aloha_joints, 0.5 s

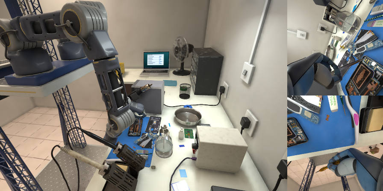R joints 13 81 -3 89 14 47 38, 521 -170 60, -61 72 -35, -11 -51 -85, 0, tips 20 37 102, 21 48 106, 5 40 103, -9 32 50. L joints -36 77 0 103 62 -47 -28, 646 -39 73, 8 34 -93, -99 -7 -11, 0, tips 15 -31 90, 16 -43 92, 6 -37 57, -8 -35 50. Torso joints 724. Camera 813 -630 516, -21 87 -45, 98 20 -6
[-0.623, 1.338, 0.006, 1.796, 1.080, -0.828, -0.486, 0.00, 0.015, -0.031, 0.090, 0.016, -0.043, 0.092, 0.006, -0.037, 0.057, -0.008, -0.035, 0.050, 0.227, 1.420, -0.055, 1.557, 0.239, 0.825, 0.657, 0.00, 0.020, 0.037, 0.102, 0.021, 0.048, 0.106, 0.005, 0.040, 0.103, -0.009, 0.032, 0.050, 0.724]

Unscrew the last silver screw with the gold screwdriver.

[-0.627, 1.334, 0.006, 1.795, 1.089, -0.828, -0.494, 0.00, 0.016, -0.037, 0.088, 0.017, -0.037, 0.089, 0.006, -0.038, 0.053, -0.008, -0.036, 0.048, 0.227, 1.420, -0.055, 1.557, 0.239, 0.825, 0.657, 0.00, 0.014, 0.044, 0.099, 0.019, 0.039, 0.102, 0.005, 0.039, 0.102, -0.009, 0.032, 0.050, 0.724]
